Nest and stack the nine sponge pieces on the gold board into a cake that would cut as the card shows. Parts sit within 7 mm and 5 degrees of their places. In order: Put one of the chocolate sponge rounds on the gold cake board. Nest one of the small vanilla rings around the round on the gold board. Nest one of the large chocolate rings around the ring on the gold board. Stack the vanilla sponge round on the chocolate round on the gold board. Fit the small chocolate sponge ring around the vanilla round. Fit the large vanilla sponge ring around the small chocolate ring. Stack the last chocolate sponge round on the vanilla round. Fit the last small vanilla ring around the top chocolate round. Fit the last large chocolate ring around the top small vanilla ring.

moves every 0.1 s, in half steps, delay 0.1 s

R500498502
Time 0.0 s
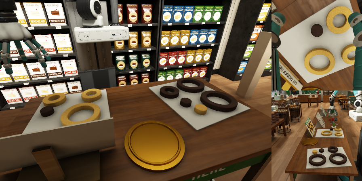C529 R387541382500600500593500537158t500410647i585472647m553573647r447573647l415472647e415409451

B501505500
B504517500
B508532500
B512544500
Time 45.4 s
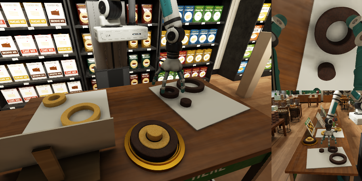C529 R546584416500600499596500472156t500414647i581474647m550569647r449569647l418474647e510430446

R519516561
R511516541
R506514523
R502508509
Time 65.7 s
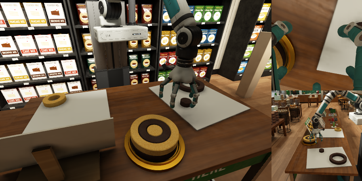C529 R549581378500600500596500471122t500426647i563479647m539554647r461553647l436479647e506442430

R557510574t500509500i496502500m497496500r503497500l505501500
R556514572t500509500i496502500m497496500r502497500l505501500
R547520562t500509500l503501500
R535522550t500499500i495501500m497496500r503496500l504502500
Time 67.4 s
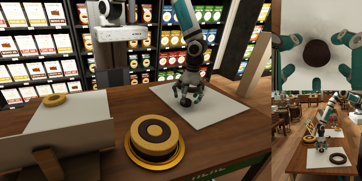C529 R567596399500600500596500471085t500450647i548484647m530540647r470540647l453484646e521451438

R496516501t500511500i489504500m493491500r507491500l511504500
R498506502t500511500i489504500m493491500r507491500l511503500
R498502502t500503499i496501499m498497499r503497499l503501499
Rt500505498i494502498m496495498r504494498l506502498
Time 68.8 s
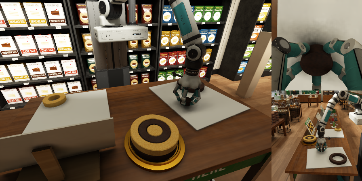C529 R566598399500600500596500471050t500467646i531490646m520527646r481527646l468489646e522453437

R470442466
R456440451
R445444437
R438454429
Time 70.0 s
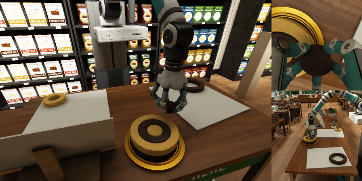C529 R530577354500600501596500471051t500466646i531490646m519527646r480527646l469490646e496445422

R441506434
R451510446
R468512465i497500498
R481512482
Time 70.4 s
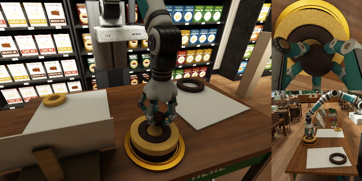C529 R518579340500600501596500471051t500466646i531490646m519527646r480527646l469490646e490452415

R491506494
R496500499
hold
hold
R500508502
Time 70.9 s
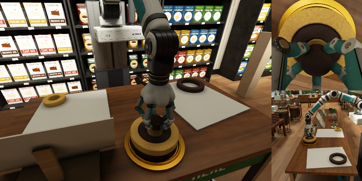C529 R517580339500600500596500471050t500466646i531490645m519526646r480527646l469490646e489454414

R500518502
R498520502
R498518502
R498512502
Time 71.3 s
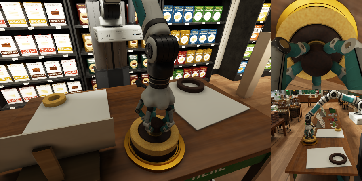C529 R517584339500600500596500471050t500467646i532490645m519526646r480527646l469490646e489456413

R498506502
hold
hold
hold
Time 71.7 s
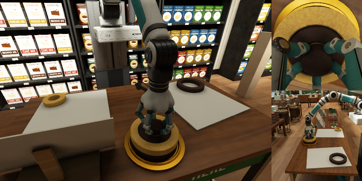C529 R517586339500600500596500471050t500467646i532490645m519526646r480527646l469490646e489458412

R498498502t500501500i498500500m499499500r502499500l501501500
R498500502t500499500i499500500m500500501r500499500l501500500
Ri501500500m500501500r499500500l499500500
R498496502t500499500m500501500r499501500
R498490502t500499500i501500500m501501500l499500500
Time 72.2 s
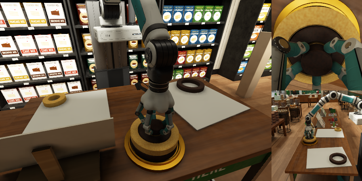C529 R517586339500600500596500471052t500465646i533489646m520527647r480528646l468489646e489458412

R498482502t500499500i502499500m501501500r499501500l498499500
R497466504t500495500i505498500m503504500r497504500l495498500
R491456513t500491500i509497500m506508500r495507500l491497500
R472462539t500489500i511496501m507510500r493509500l489497500
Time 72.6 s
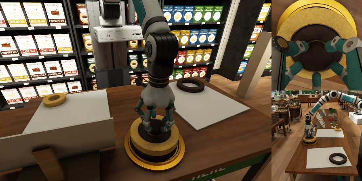C529 R517581339500600500596500471059t500462646i536488646m521530647r478530646l465488646e489455413

R450476568t500488500i512496501m508511500r493510500l488496500
R438486582t500488500i512496500m508510500r493510500l488496500
R429492584t500488500i512496500m507510500r493510500l488496500
R421496581t500489500i512496500m507510500r493510500l488496500
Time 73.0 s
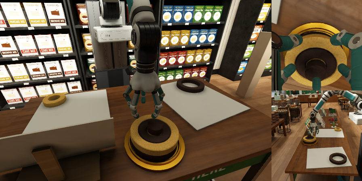C529 R506576354500600500596500471089t500447646i550484647m531542647r469542647l451484646e484441420

R418496576t500489500i512496500m507510500r493510500l488497500
R413496571t500489500i511497500m507509500r493510500l489497500
R410498566t500489500i511497500m507509500r493510500l489497500
R407500560t500489500i511497500m507509500r493509500l489496500
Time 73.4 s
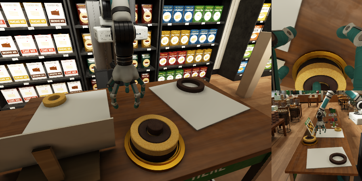C529 R487576370500600500596500471118t500432646i564479647m539554647r461554647l437480647e476430426

R404500555t500489500i511496500m507509500r493509500l489496500
R401500550t500489501i511496500m507509500r494509500l489496500
R399502548t500491501i510497500m506509500r494508500l490497500
R398504544t500494500i506498500
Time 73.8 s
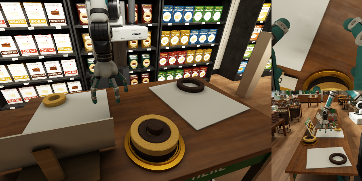C529 R466576382500600500596499471147t500418647i578474647m548566647r452566647l423475647e465424430

R397504539
R395504537
R395504537
R396506535
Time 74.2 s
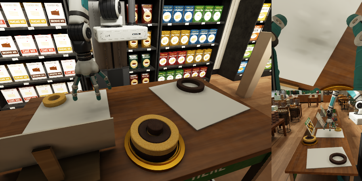C529 R443578391501600500596499471157t500413647i582473647m551570647r449569647l418473647e452422432

R394506533
R394508531t500501500
R394508531
R394510531
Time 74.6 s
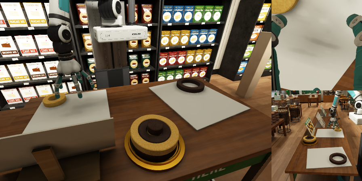C529 R420579398501600500596499471156t500414647i582473647m551570647r449569647l418473647e438423435

R394512531
R396516533
R400518532
R417520531
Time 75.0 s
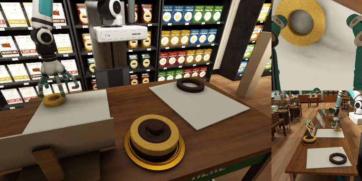C529 R396583405501600500596499471156t500414647i582473647m551570647r449569647l418473647e424427439

R434522524
R458522516
R480518510
R493510505
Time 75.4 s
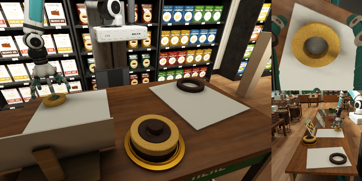C529 R384588409501600500596499471156t500414647i582473647m551570647r449569647l418473647e414432440

hold
hold
hold
hold
hold
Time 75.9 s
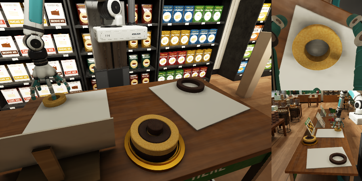C529 R383589409500600500596500471156t500414647i582473647m551570647r449569647l418473647e413434440

R504498501
R506498501
hold
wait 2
R500520500t500503500i497501500m499498500r502498500l503501500
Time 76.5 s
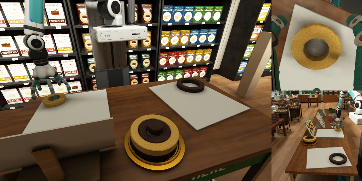C529 R384589409500600500596500471156t500414647i582473647m551570647r449569647l418473647e413433440

R500540500t500507500i494502500m497495500r504495500l507502500
R502546500t500509500i492503500m495493500r505493500l509503500
R502540500t500509500i491503500m494492500r506492500l510503500
R502530502t500507500i490503500m494492500r506492500l510503500
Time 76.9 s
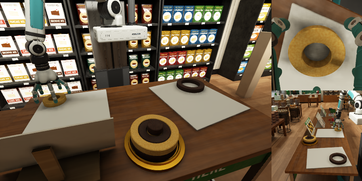C529 R384596409500600500596500471143t500421647i576475647m547565647r453564647l425476647e410439437

R502518502t500505500i490503500m494492500r506492500l510503500
R502508502t500505500i490503500m494492500r506492500l510503500
Rt500506500i497501500m495493500r502497500l504501500
Rt500507500i497501500m498498500r502497500l504501500
